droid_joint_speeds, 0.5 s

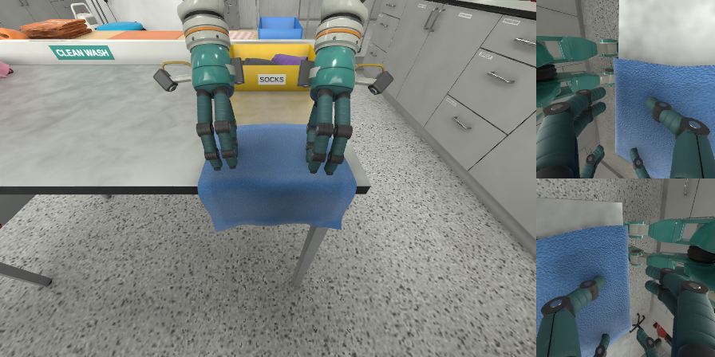R joints 94 32 -105 68 133 -78 -138, 410 -77 838, -53 11 -84, -84 0 53, 55, tips 0 -37 145, 12 35 147, -12 35 147. L joints 94 30 -106 66 133 -77 -139, 422 65 837, -49 -11 -86, 87 0 -50, 55, tips 0 37 145, 12 -35 147, -12 -35 147. Torso joints 483. Base. Head 0 48. Camera 187 0 1037, 67 0 -74, 0 -100 0

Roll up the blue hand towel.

[0.01, 0.01, 0.00, 0.02, -0.07, 0.08, 0.01, 0.56, 0.000, 0.001, 0.002, 0.000, 0.000, 0.000, 0.000, 0.000, 0.000, 0.00, -0.02, 0.01, -0.05, -0.04, 0.02, -0.02, 0.55, 0.000, 0.000, 0.000, 0.000, 0.000, 0.000, 0.000, 0.000, 0.000, 0.000, 0.000, 0.000, 0.000, 0.00, 0.00]
